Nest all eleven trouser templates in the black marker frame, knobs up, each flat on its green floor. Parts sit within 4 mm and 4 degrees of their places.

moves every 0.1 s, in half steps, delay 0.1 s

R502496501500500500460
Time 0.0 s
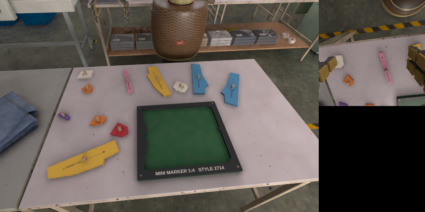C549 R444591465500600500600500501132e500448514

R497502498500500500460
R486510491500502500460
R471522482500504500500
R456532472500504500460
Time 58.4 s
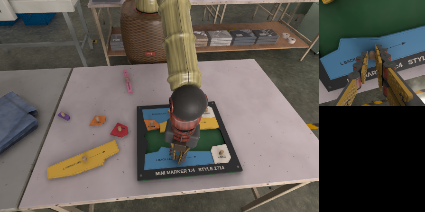C549 R518640313500600500598500479018e504524408

hold
hold
hold
hold
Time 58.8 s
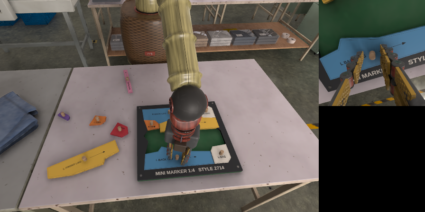C549 R518640314500600500598500479034e504524408

R498478503498496499500
R497460505498494499500
R487448509500490500500
R476454516502486501500
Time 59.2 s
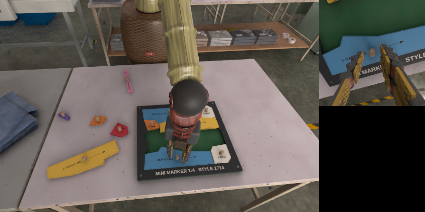C549 R518635314500600499598499483034e504520408

R459464524500486500500
R442474532500486500500
R424484542501486498500
R415488548500484500500
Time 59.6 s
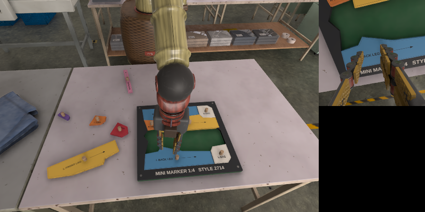C549 R508629319500600499600500494034e499510411

R409494551500484500500
R409494551502486501500
R409496551502486501500
R409496551502484501500
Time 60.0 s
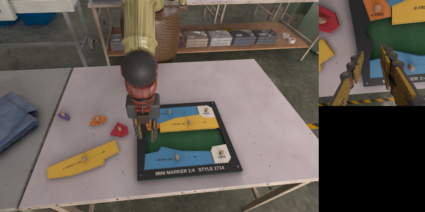C549 R489628329500600499600500505034e489500416

R410496552502484501500
R409496551500486500500
R409496551500486500500
R409496551502486501500
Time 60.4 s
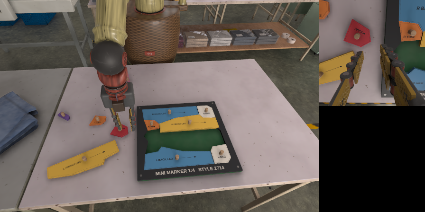C549 R469628340501600499599499516034e479493421

R409498551501486503500
R411500551499486502500
R418504548500484500500
R425510545502484501500
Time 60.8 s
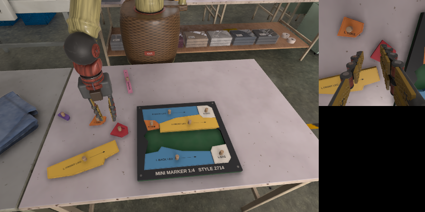C549 R452628349500600499597500525034e468489426

R438514534502486501500
R452518527501486503500
R472520518499490502500
R486516510500494500500
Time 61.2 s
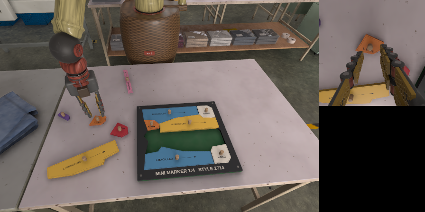C549 R437633357500600499593500537034e460489429

R497506505
hold
R501496503499500502500
hold
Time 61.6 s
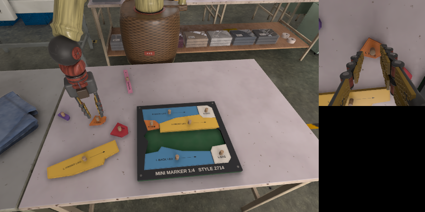C549 R436635357500600500592500539034e459491428

hold
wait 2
R504496500
R506496502
hold
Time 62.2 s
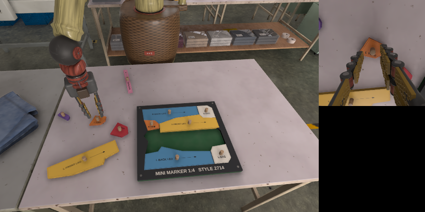C549 R436635357500600499592500539034e459491428

R503496502
hold
hold
R502506501
R502516501
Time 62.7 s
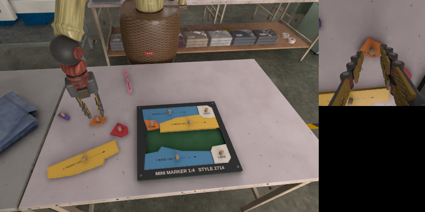C549 R436635357500600499592500539034e459491428

R501524503
R502524501500500500466
R502518501
R501510503
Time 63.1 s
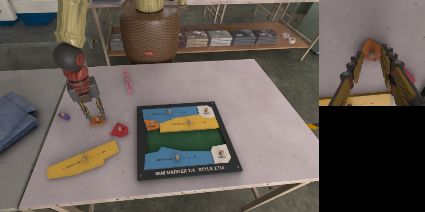C549 R436640357500600500592500539034e459494427

R501502503
hold
hold
hold
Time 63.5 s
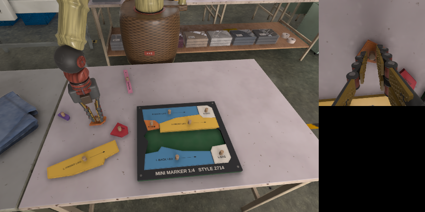C549 R436641357500600499592500539014e459495426

hold
hold
R501480503
R503460502
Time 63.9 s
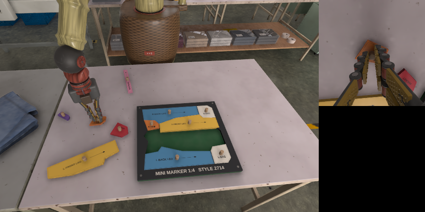C549 R436641357500600500592500539011e459495426

R512444496
R525442490502498501500
R543448480502496501500
R560460469
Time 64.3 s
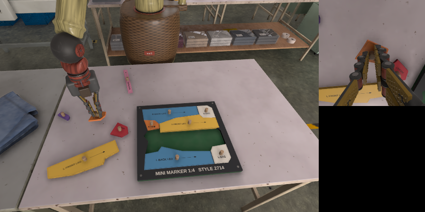C549 R440630355500600499592501540011e461489428

R578472459500498500500
R591480453500496500500
R596490452
R596494452498496499500
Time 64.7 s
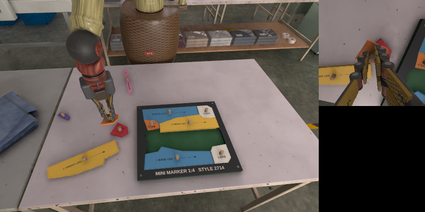C549 R457626346499600500591501542011e470488426

R595496454
R595496451498496499500
R595500454
R594502453499496497500
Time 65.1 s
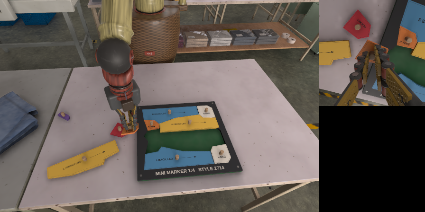C549 R478626335499600500590501544011e481493421

R580508458
R563516467498496499500
R544524478
R527530487498498499500
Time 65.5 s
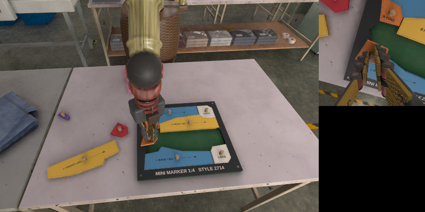C549 R495629327499600500588500547011e491501416

R512528496
R502524501
R499512502
hold
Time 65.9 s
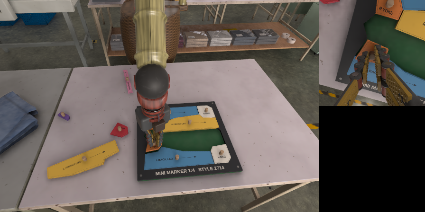C549 R498635325500600500588500547011e493506413

hold
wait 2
R496496502
R493496503
hold
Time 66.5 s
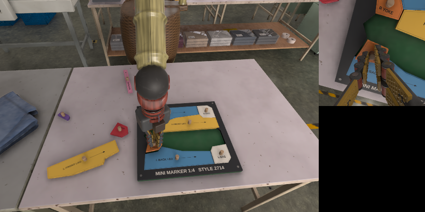C549 R498635325500600500588500547011e493507413

hold
hold
R498498503
R498502503500506500500
R499504502500508500500
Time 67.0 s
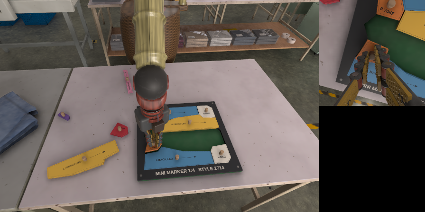C549 R497635325500600500588500547011e493507413

R499506502
R499506502
R497506501
R496506500
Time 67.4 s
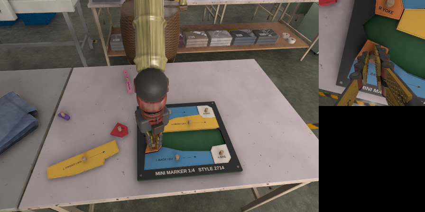C549 R497638325500600500590500544011e493508413

R494506498
R496504500500500500524
hold
hold
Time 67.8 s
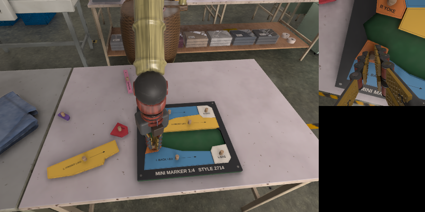C549 R497639325500600500590500544011e493510412

hold
hold
hold
R499498502
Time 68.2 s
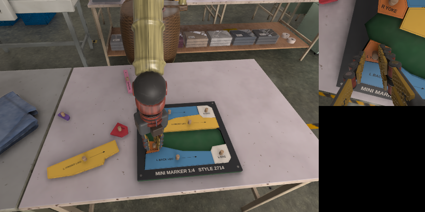C549 R496639325500600500590500544032e492510412

hold
hold
R498496503
hold
hold
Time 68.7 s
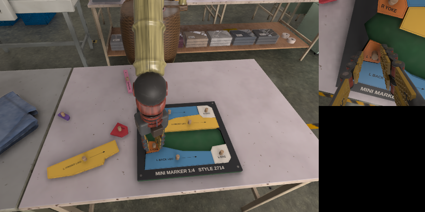C549 R497640324500600500590500544035e492510412

R499478502
R496460502
R487450499498498499500
R472456499
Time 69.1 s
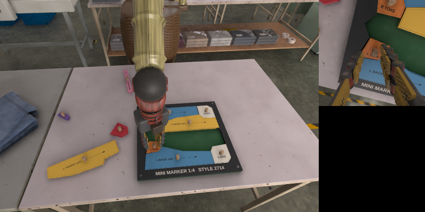C549 R496635324500600500590500544035e492508413

R454464495500498500500
R435476490
R414484486500496500500
R399490484
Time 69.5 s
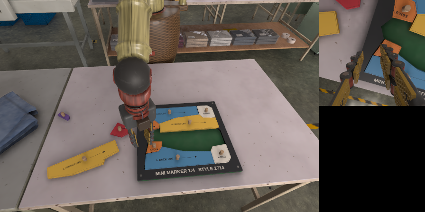C549 R485629322500600499589500546035e487504413

R393492482500498500500
R394496485500498500500
R395498483
R396500484499496502500
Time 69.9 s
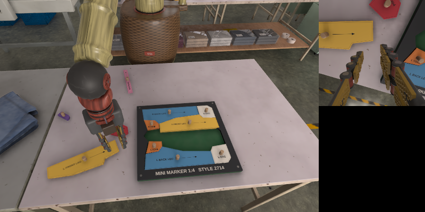C549 R463628318501600500588500548035e476509412

R402504483
R411510487499498502500
R428516490500498500500
R445518494
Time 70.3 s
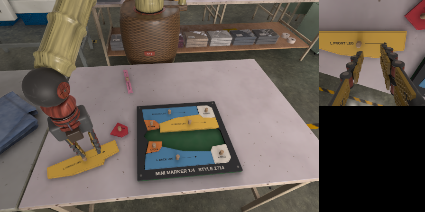C549 R442630314500600500587500550035e465518410

R467518496499498502500
R484514499
R498506503
hold
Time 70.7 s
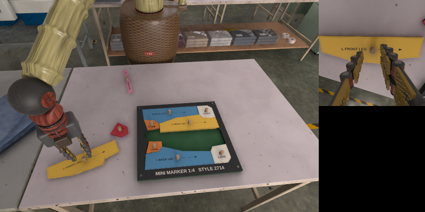C549 R435634313500600500586500551035e460527409

R502494504
hold
R502498504
R502506504
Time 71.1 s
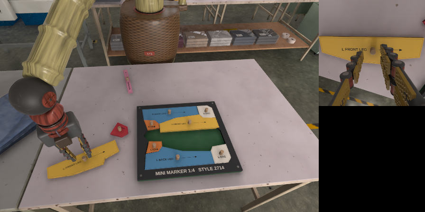C549 R435634313500600500586500551035e460527409

R502516504
R502522504
R502522504500500500465
R502518504
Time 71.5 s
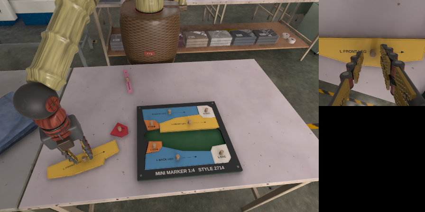C549 R435639313500600500586500551035e460530408

R502510504
R502502504
hold
hold
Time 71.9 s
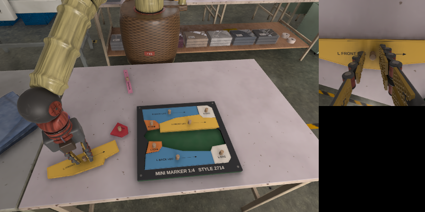C549 R435641313500600500586500551025e460532408

hold
hold
hold
R502478504
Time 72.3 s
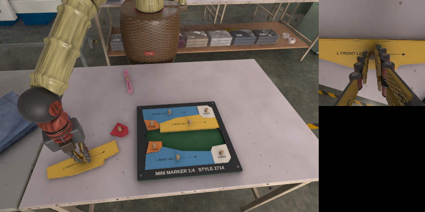C549 R435641313500600500586500551012e460532408

R504460505
R513444506
R527440510500504500500
R547444511500506500500
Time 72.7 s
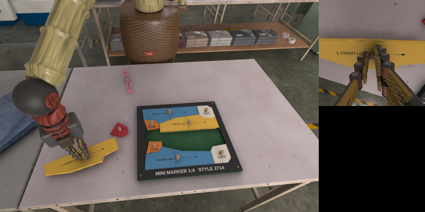C549 R437634313500600500586500550011e460526409

R567456514500508500500
R587472519500510500500
R601480519500510500500
R607486522500510500500
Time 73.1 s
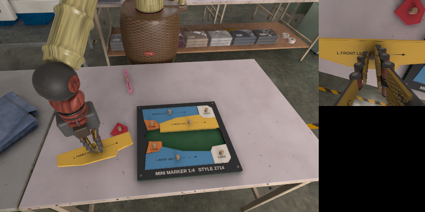C549 R452626316500600499590500544011e468513411

R607492522501510498500
R605494521501510498500
R605494521501510498500
R605496521500510500500
